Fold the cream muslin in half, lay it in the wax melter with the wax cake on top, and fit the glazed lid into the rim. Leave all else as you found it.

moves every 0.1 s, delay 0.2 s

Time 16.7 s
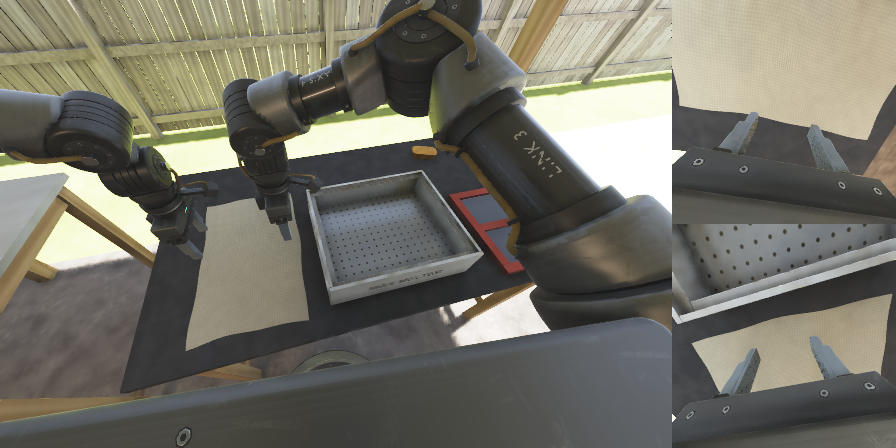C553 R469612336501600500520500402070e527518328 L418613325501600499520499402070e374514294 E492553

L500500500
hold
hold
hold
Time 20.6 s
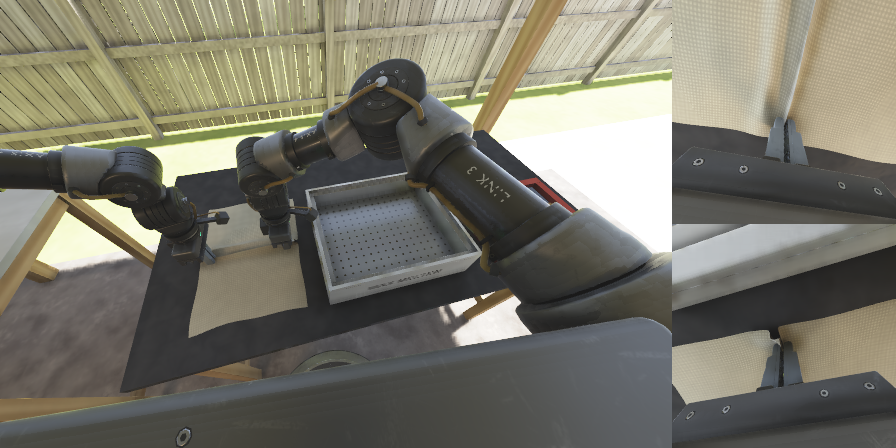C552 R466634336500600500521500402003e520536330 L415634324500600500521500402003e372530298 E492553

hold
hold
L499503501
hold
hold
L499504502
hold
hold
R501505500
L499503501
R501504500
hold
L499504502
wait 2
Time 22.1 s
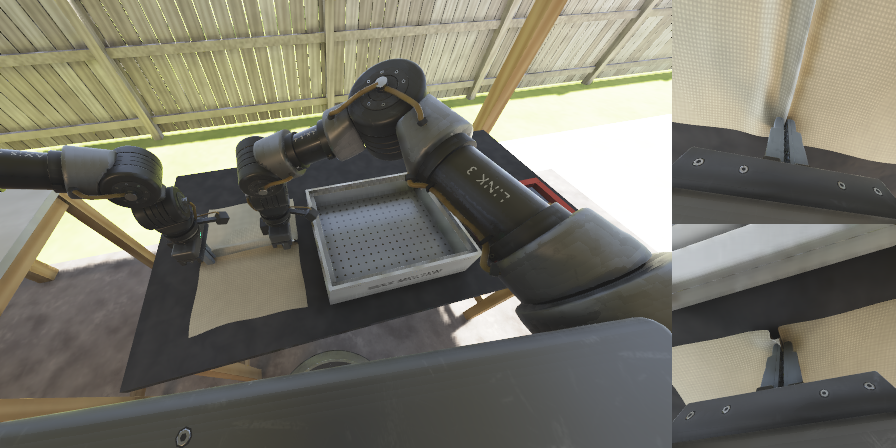C552 R466634336500600500521500402003e520536330 L415634324500600500521500402003e372530299 E492553

hold
L499503502
R501505500
hold
R501504500 L499504501
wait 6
L499503502
hold
hold
R501505500 L500504501
hold
hold
R502491500500500500500 L500490502e496501496
R503476501501500500500 L501475503501500500500e493495492
R504457503502500500500 L503457503502499500500e494480489
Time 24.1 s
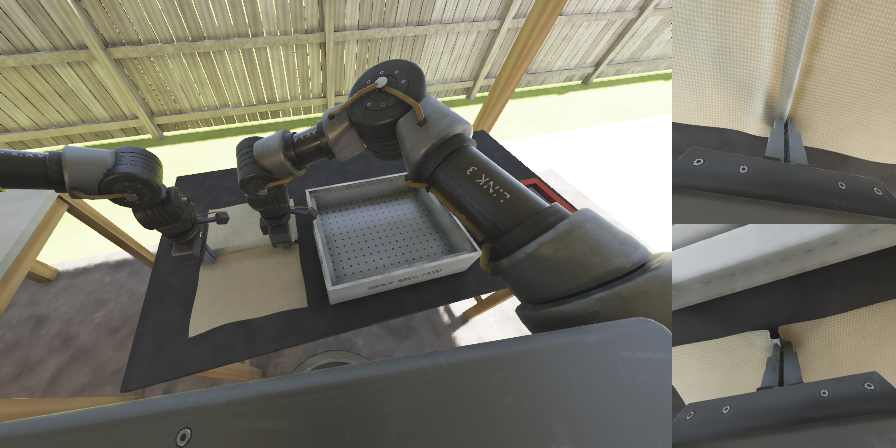C552 R466634336500600500521500402003e520536330 L415634325499600500521500402003e372530299 E492553

R505445501502500500500 L504446501502499500500e499466488
R506438501502500500500 L505439501502500501500e502455486
R506440501502500500500 L504440501502500501500e504455484
R505441503502500500500 L504440503502500501500e505458483
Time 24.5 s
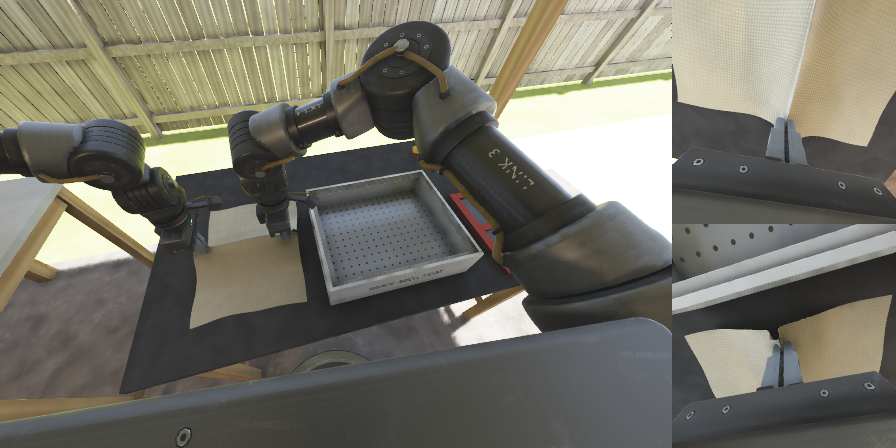C553 R467619336499600502521502402003e524524329 L417619325500600502522502402002e371523294 E492553

R504440503502500500500 L504440503502500500500e506461482
R504440502502500500500e509456482 L504440502502500501500e508460481
R505440502503500500500e508453477 L504440502502500501500e512459480
R508440503503500500500e511456476 L507440503502500501500e517455478
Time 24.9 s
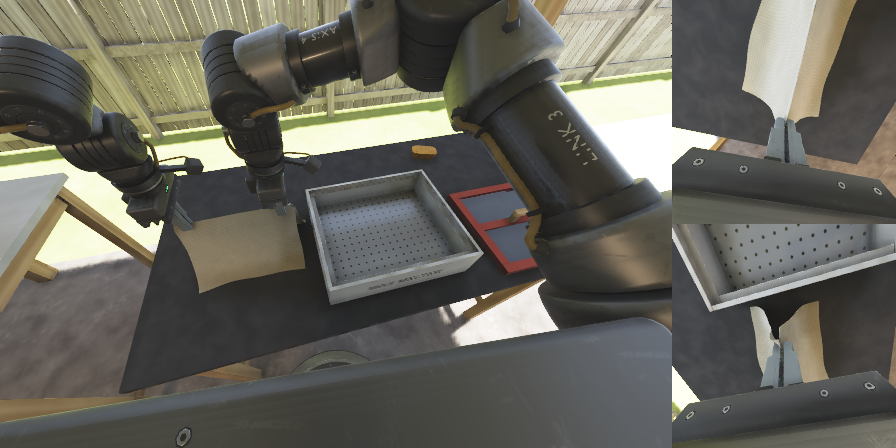C553 R469594337499600505521505402003e529507325 L418594326499600506521506402002e372506287 E492553

R513443506503500500500e514462478 L512443506502500500500e521459481
R524450512503500501500e523463479 L523450512503500500500e526467491
R535460519504500501500e533468485 L534460519505500499500e530476503
R546475525504500501500e542479495 L545475524505500499500
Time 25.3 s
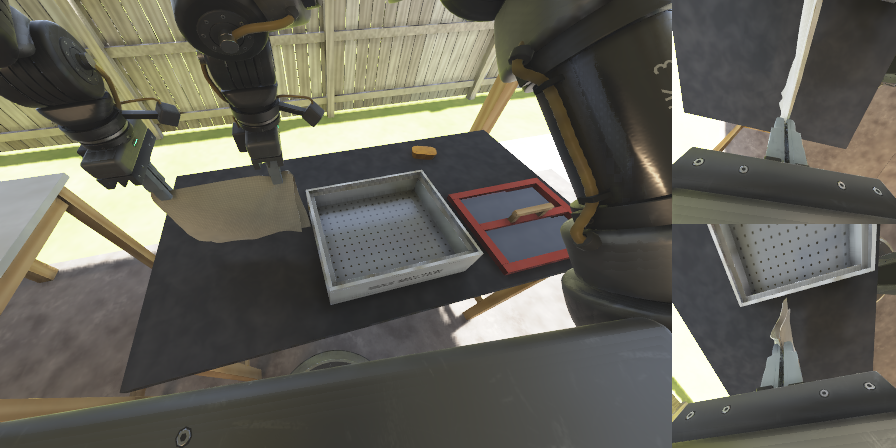C552 R473567339498600510521510403003e536486314 L422567328499600510522510403002e381486278 E492553

R552489528504499501500 L551488527505500499500
R555497529505499501500 L554498528505501498500
R555500530505500500500 L555501529506501498500
R554500528505500500500 L554501528506500498500
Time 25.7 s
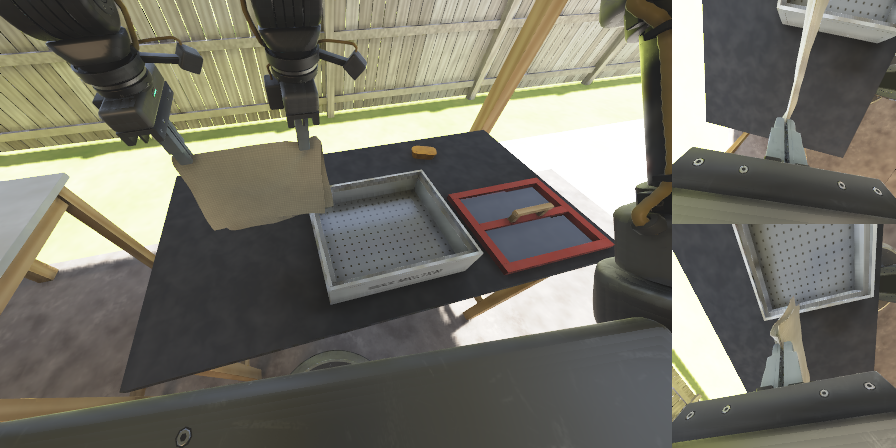C553 R491558348496599516522516404003e555480314 L440558337501599516522516404002e395481285 E492553

R554500528505500500500e546501501 L554501528506500498500
R555500528505500501500e545501498 L554501528506500497500
R554500528505500501500e544506499 L554501528506500497500
R554499528505499501500e544510500 L554501528506500498500
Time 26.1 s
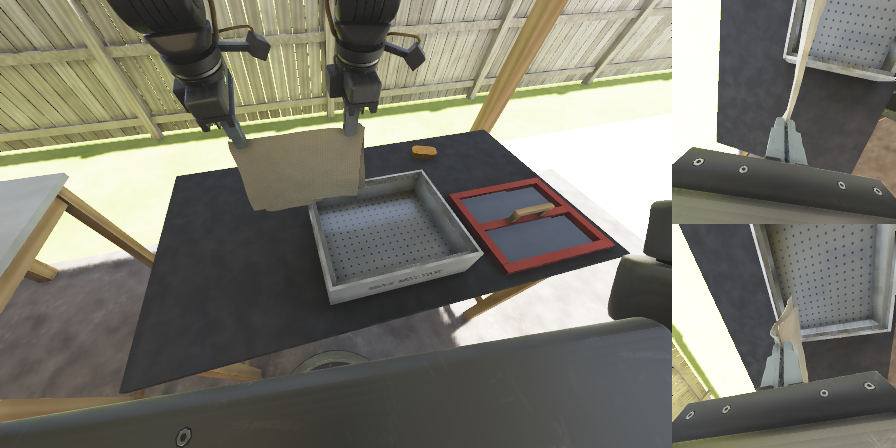C553 R510558358495598521522522405003e569481315 L459558347503597523522522405002e408481293 E492553

R554499529505499500500e542511498 L554501528506500498500
R554499528505500500500e539509496 L554501528506500498500
R552500527505500501500e535509494 L552501527506501498500
R542500522 L542501523505501498500
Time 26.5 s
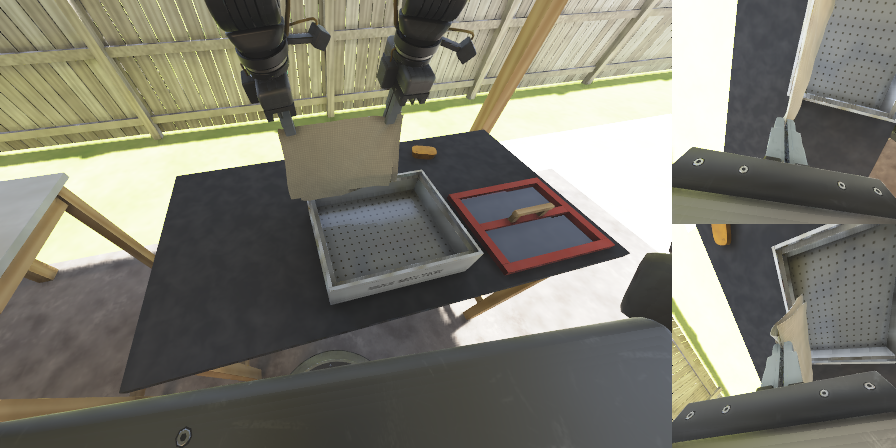C553 R535558371493596528523529407003e591485314 L484558359507595531522529407002e432484301 E492553

R531500516503500500500 L530501516504500498500
R516499508 L515500510
hold
R499499500
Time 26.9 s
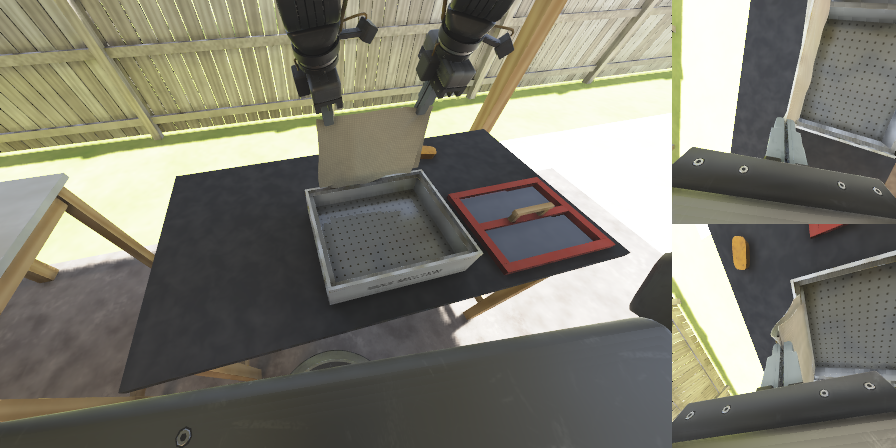C553 R549558379492594532522533408003e598487312 L498558367509593535522533408002e443487303 E492553

hold
hold
hold
hold
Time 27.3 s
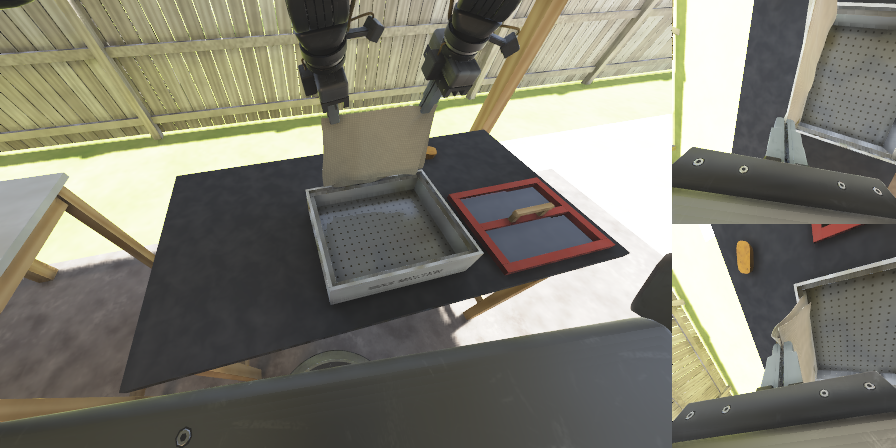C553 R551558380492594533522534409003e600488312 L500558368509593537523534409002e445488303 E492553

hold
hold
hold
hold
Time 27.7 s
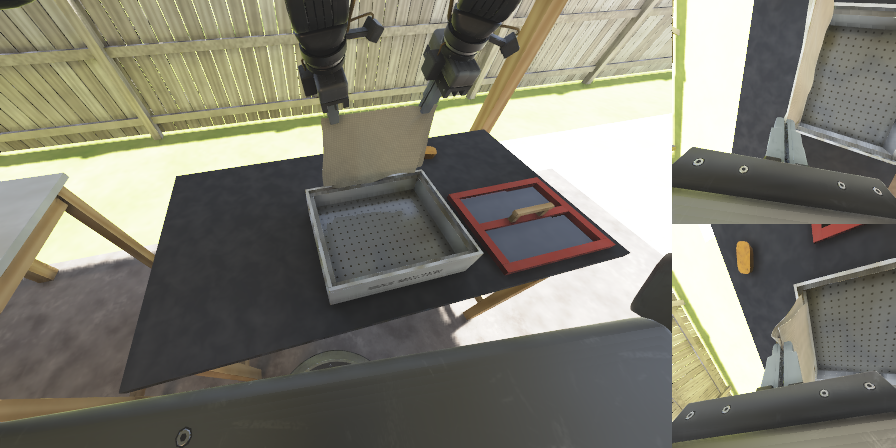C553 R551558380492594533522534409003e599488312 L500558368509593537523534409002e445488303 E492553

hold
hold
hold
hold
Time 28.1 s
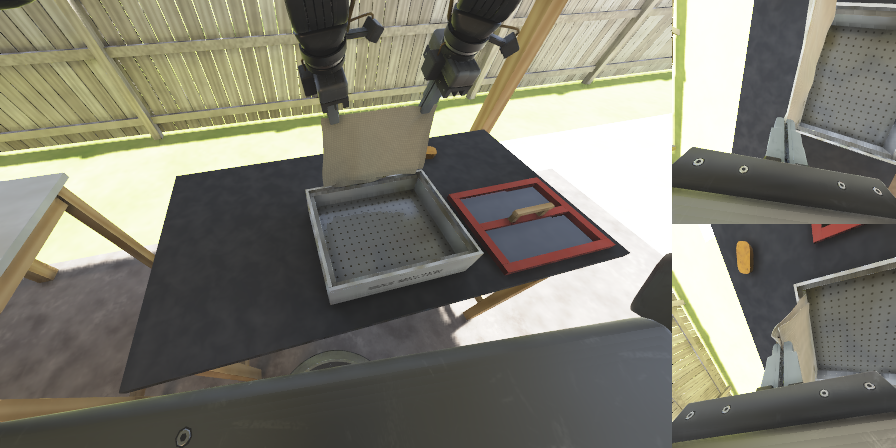C553 R551558380492594533522534409003e599488312 L500558368509593537523534409002e445488303 E492553

hold
hold
hold
hold
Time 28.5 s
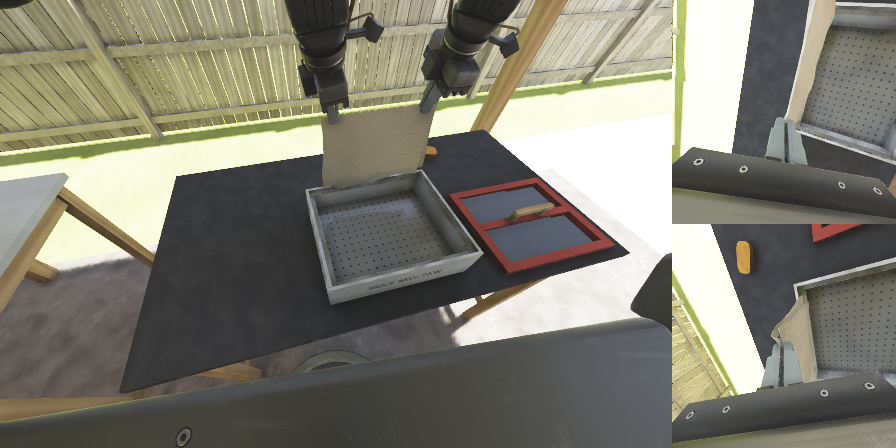C553 R551558380492594533522534409003e599488312 L500558368509593537523534409002e445488303 E492553

hold
R500511500 L500512500
R500524500 L500525499
R501538498 L501539497
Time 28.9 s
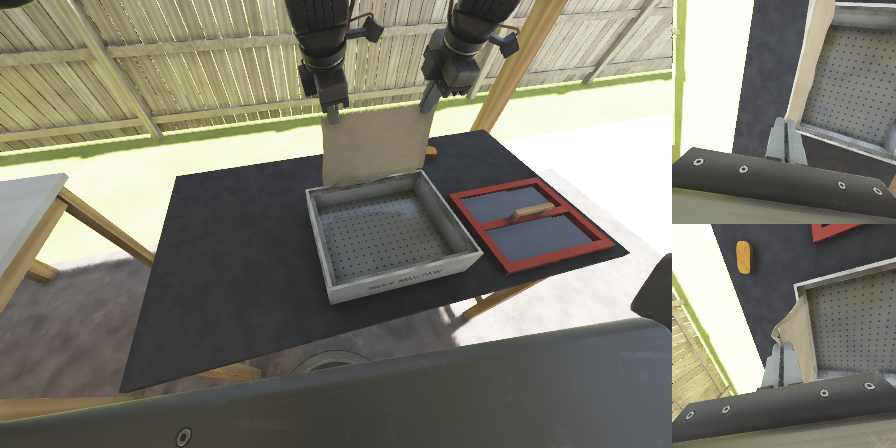C553 R551558380492594533522534409003e599488312 L500558368509593537523534409002e445488303 E492553

R503544494499500500500 L503544493499500500500
R505543483497500500500e511517507 L505544482497501500500
R507537474495500499500 L506537473495501499500
R507532467494500499500 L507533467494500499500
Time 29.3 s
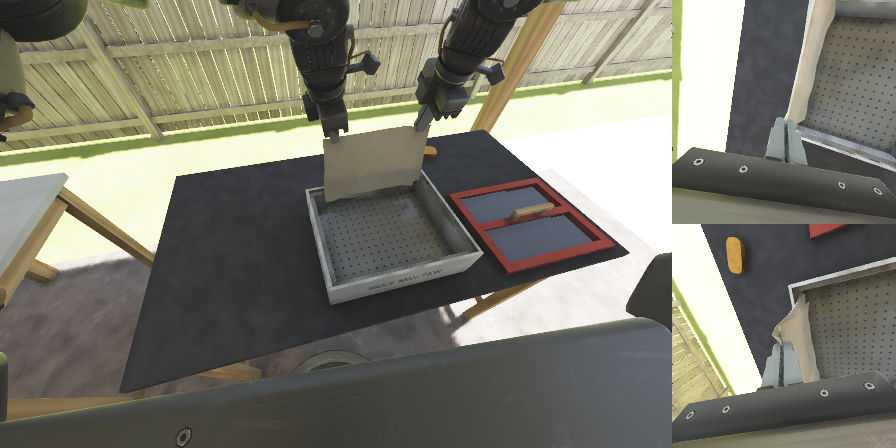C553 R552574378492594532522533408003e604496316 L501574366509593536522533408002e443496309 E492553

R508531466494500498500 L507532466494500498500
R508532466494500498500 L508533466494500499500
R509533467493500498500e514520504 L508532467493500499500
R509532467493500499500e513521504 L508531467493500499500
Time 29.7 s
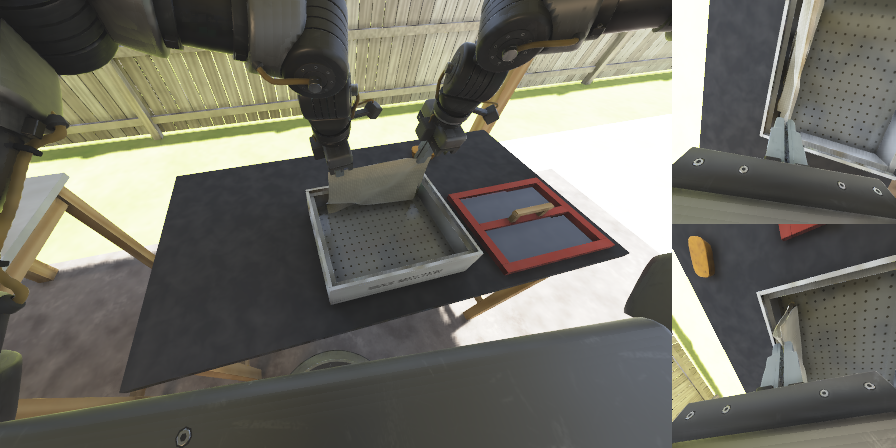C552 R554586367494597525523526406003e607500317 L504586355511595529522526406002e442500312 E492553

R508532467493500499500e511520504 L508532467493500498500
R508531467494500498500 L508532467494500498500
R508532466494500498500 L507532466494500498500
R508532466494500498500 L508532466494500499500
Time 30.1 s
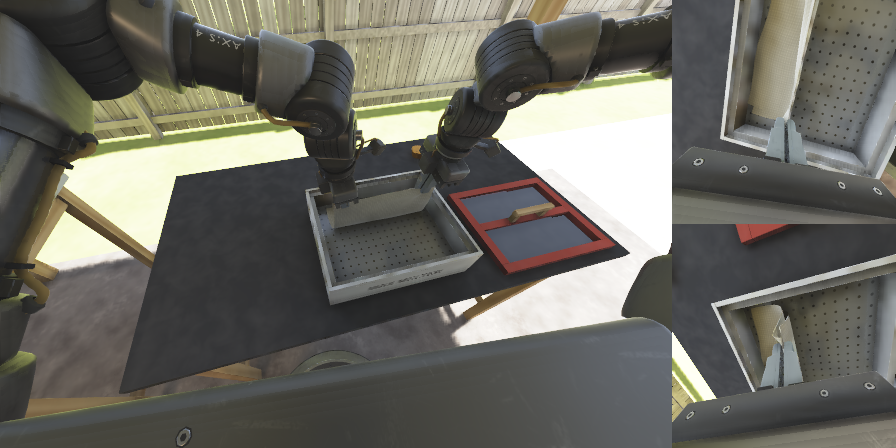C553 R557599354495598517523517404003e612507319 L507599341513597521523517404002e442507315 E492553

R508532466493500498500 L508532466493500499500
R509531467493500499500e509528505 L508532467493500499500
R508531468494500499500 L507531468494500498500
R507526473495500499500 L507526473495500498500
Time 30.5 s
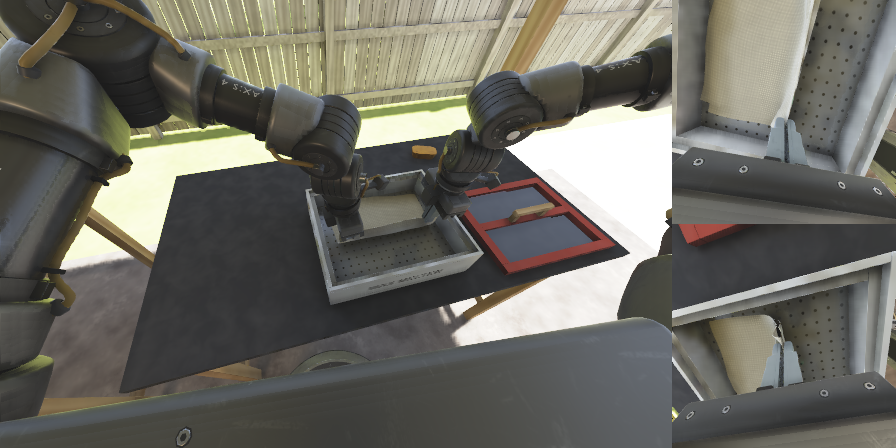C553 R561613338499600507523507403003e615518321 L510614326515598511523507403002e445519319 E492553

R505520479496500498528 L505519479496500499528
R502511488 L502511488
R500504495
hold
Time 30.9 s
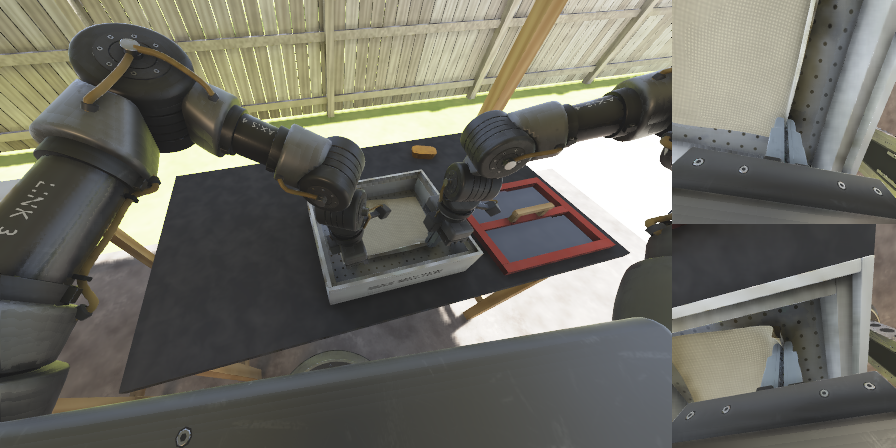C553 R563623328500600500523500403015e616525323 L513623316517598505523501403010e448527321 E492553

hold
hold
R502491496 L501491495
R503481492 L502482491
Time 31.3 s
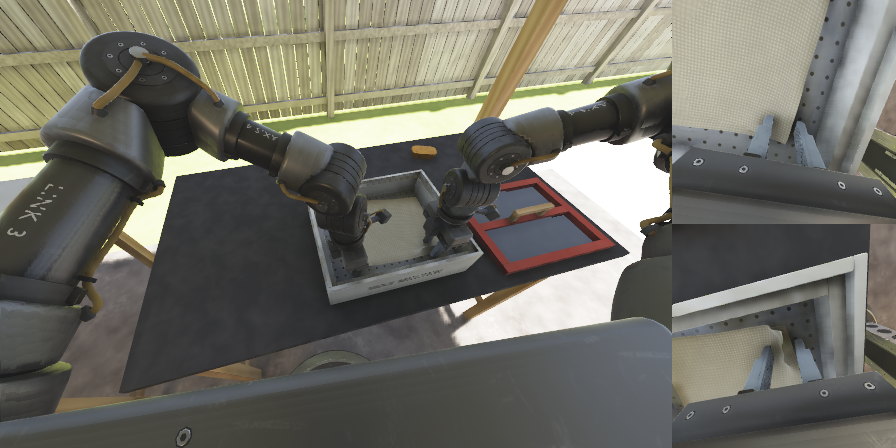C553 R563624328500600500523500403031e616525323 L513624316517598505523501403030e448527321 E492553

R502472491500500501500 L502472490
R501467495499500501540 L501466494499500500500
R503459505499501500540 L496457503
R509455514500502500540e509471479 L490455510
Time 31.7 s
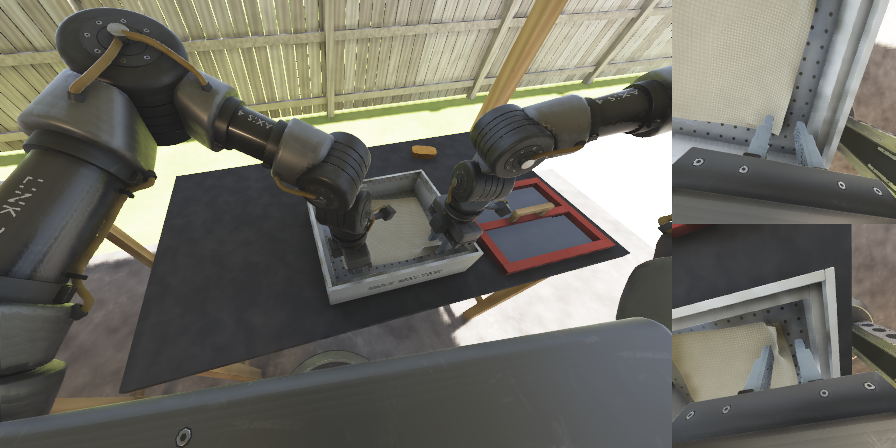C553 R564614325499600500523500403031e619519319 L513614313517598504523500403030e447519319 E492553

R523466520500506500540 L479465511500500501500
R540481523500510500527 L469478508499500502500
R551495523499512500500 L464490506499500503500e470488495
R554500524500512500500 L463496506499500503500e470490495
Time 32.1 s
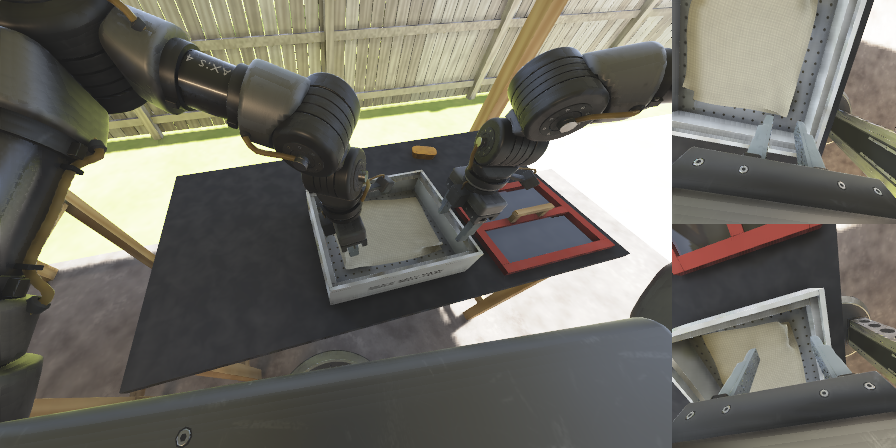C553 R571601331499600500518500402079e624511312 L508601316516599504523500403030e441510317 E492553

R553502523500512499500 L462498505499500503500
R553502523500512499500 L460497504499500503500
R553502522500513499500e515510485 L460497504499500503500
R554502522500513499500e511507488 L462497504499500503500
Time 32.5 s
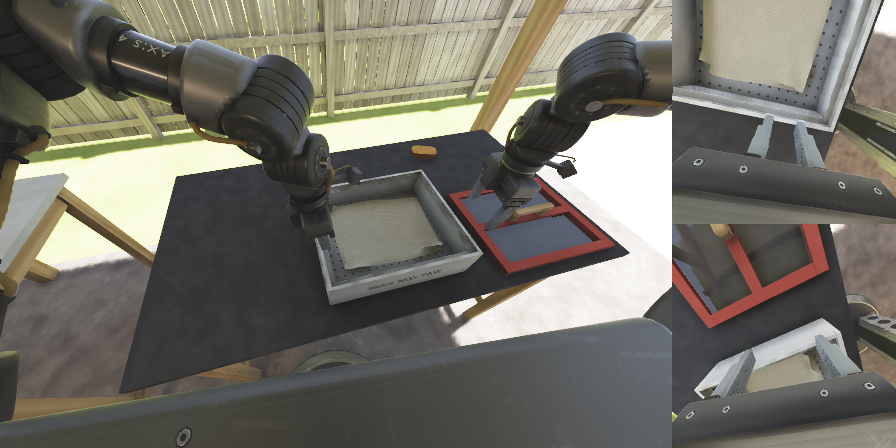C553 R592600340499600499501499400084e635517302 L493599318512599503524500403030e428506315 E492553

R554502523501512499500e507505492 L463497504499500504500
R555502524501512498500 L461497505
R554501523501512498500 L461497505500500503500
R553501523500512499500 L461498504499500503500
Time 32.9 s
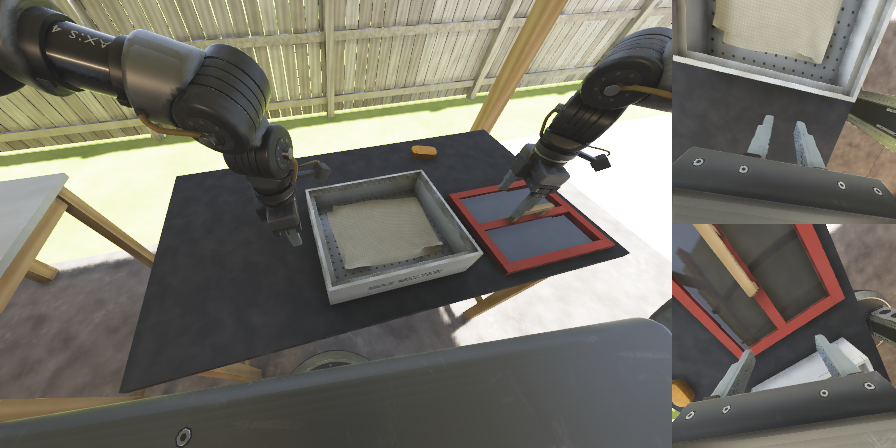C553 R613601349498600499484499401084e640520297 L477597320508600502523500403030e416505312 E492553

R554502523500513499500 L462497504499500503500
R555503523500513499500 L462497505499500503500
R553502523500512498500 L463497505499500503500
R551501523501512498500e479502527 L464497504499500503500e479495487
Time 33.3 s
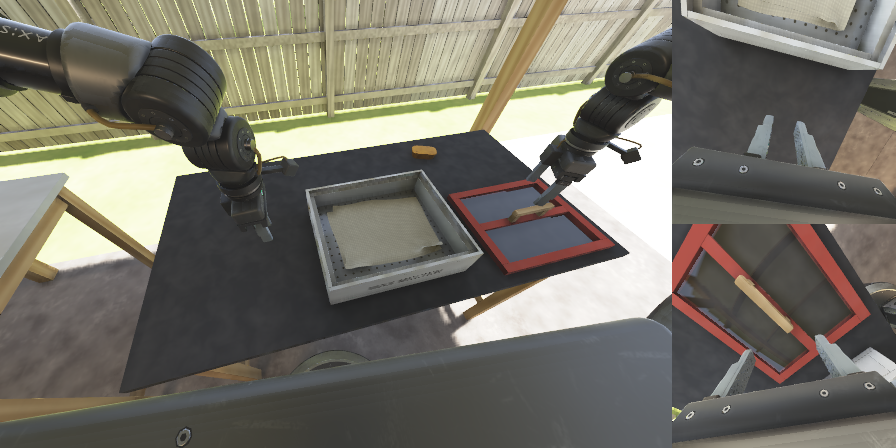C553 R635601358498600499467499406084e640522298 L462596322505600501523500403030e404504308 E492553

R542501519501510498500e478504528 L470498503499500503500
R531501514501507499500e480508525 L478499502
R518501508e486506517 L488499501
R508501504500501499500
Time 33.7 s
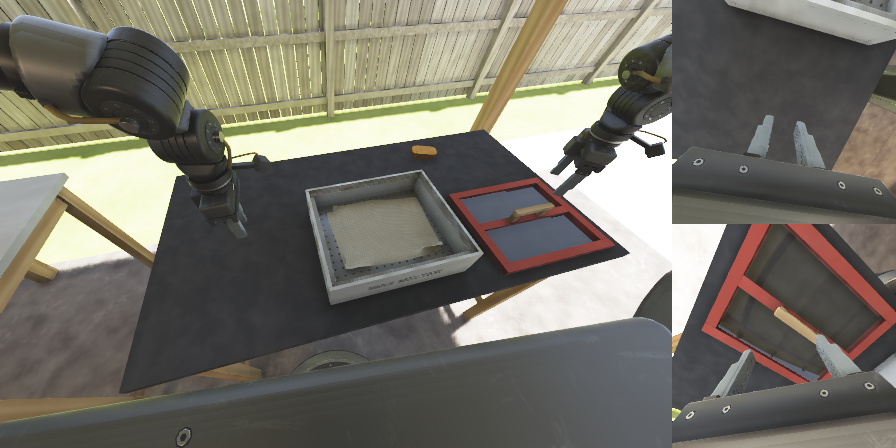C553 R655602366499600500453499412084e631524310 L448595324501600499523499403030e394503303 E492553

hold
hold
hold
hold
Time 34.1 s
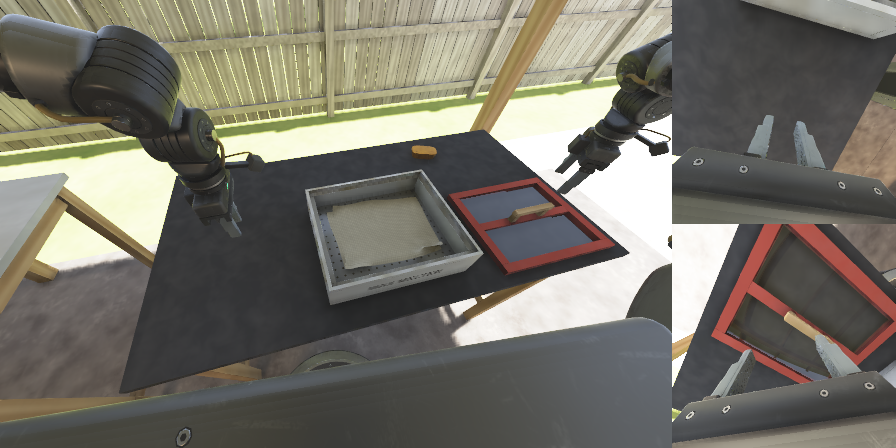C553 R656602367499600500452499412084e629525313 L447595324501600499523499403030e393503302 E492553

hold
R499499500
hold
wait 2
B501500501
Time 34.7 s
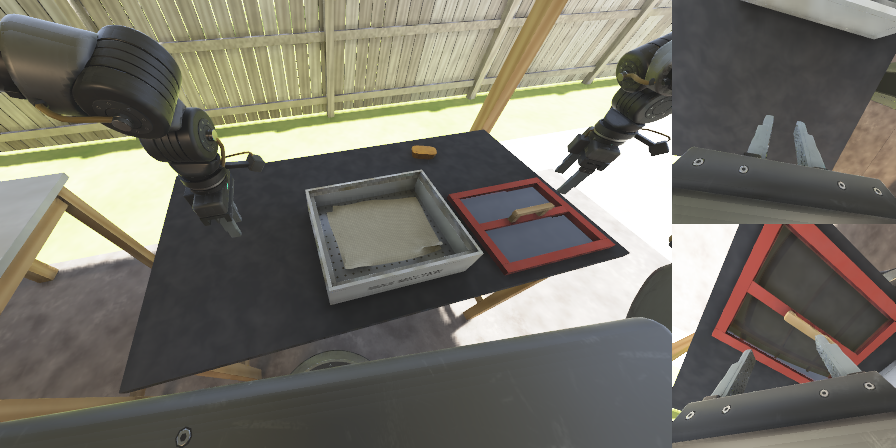C553 R656602367500600500452499412084e629525312 L447595324500600500523499403030e393503302 E492553

B506500510
B515500525
R497500503 L498501501 B525501544
L496502503500500500500 B534502557
R495500505 B540502567
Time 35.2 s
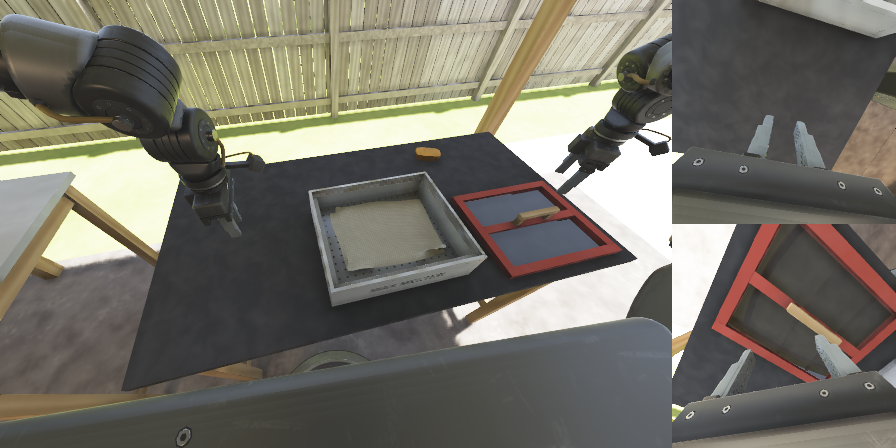C552 R656602368499600500452500412084e626525318 L446594324500600500523500403030e390503303 E492553

B542503568
B541502567
R500499498 B536502559
B528501546
